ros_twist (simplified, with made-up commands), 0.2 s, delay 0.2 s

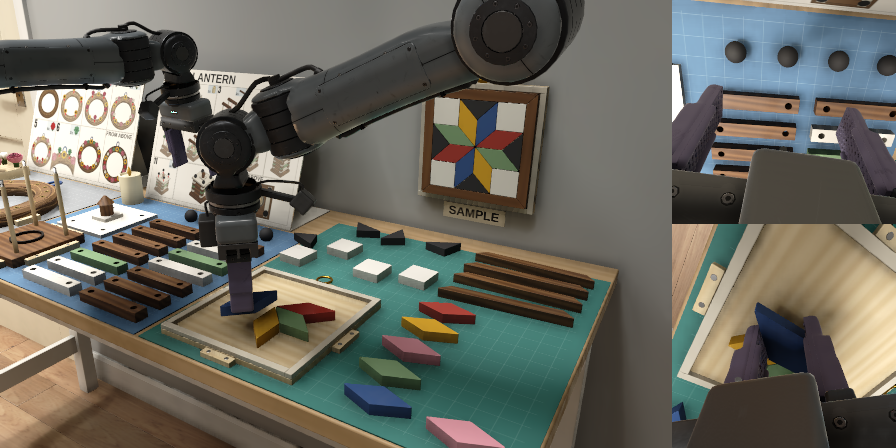R 70 -131 858, 0 0 -100, 74 67 0, 32. L 326 187 940, 16 -1 -99, -11 -99 0, 94. Base. Camera -453 -603 1219, 80 49 -35, 52 -85 -1

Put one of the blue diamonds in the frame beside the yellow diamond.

right_twist: {linear: {x: 0.001, y: 0.003, z: 0.001}, angular: {x: 0.00, y: 0.00, z: 0.00}}
right_gripper: {position: 0.022}
left_twist: {linear: {x: 0.000, y: 0.000, z: 0.000}, angular: {x: 0.00, y: 0.00, z: 0.00}}
left_gripper: {position: 0.094}
cmd_vel: {linear: {x: 0.000, y: 0.000}, angular: {z: 0.00}}
